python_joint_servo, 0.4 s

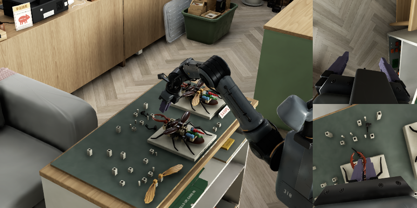R joints 154 30 86 98 38 26 9, 125 -804 971, 11 -33 -94, -95 -31 -1, 12. L joints 22 -10 -37 90 13 -114 26, 462 -37 707, 0 0 -100, 0 -100 0, 94. Torso joints 251. Base. Camera 1135 634 2110, -47 -70 -54, -84 55 2
right.servo_j([2.686, 0.519, 1.503, 1.704, 0.671, 0.453, 0.160])
right.gripper.move(0.012)
left.servo_j([0.388, -0.181, -0.643, 1.571, 0.229, -1.997, 0.450])
left.gripper.move(0.094)
torso.move(0.251)
base.move(0.000, 0.000, 0.000)

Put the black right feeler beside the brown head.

right.servo_j([2.676, 0.747, 1.576, 1.360, 0.567, 0.419, 0.320])
